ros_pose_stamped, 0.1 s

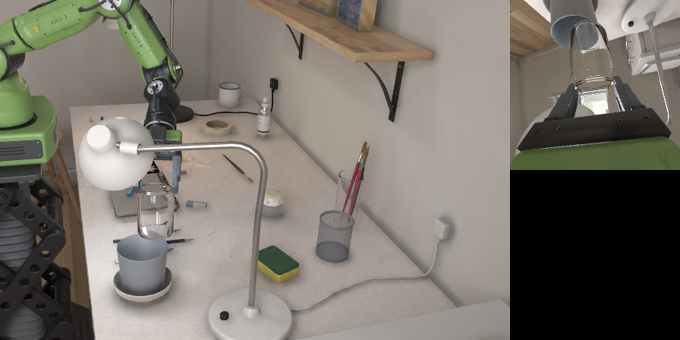R 323 -394 235, -21 -81 -56, 97 -24 -1, 66. Camera 162 -1396 764, 31 84 -43, 95 -32 6
pose: {position: {x: 0.3233, y: -0.3941, z: 0.2354}, orientation: {x: 0.693, y: 0.546, z: -0.374, w: 0.286}}
gripper: {position: 0.0656}

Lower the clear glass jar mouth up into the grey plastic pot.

pose: {position: {x: 0.2973, y: -0.4018, z: 0.2340}, orientation: {x: 0.714, y: 0.511, z: -0.389, w: 0.278}}
gripper: {position: 0.0597}
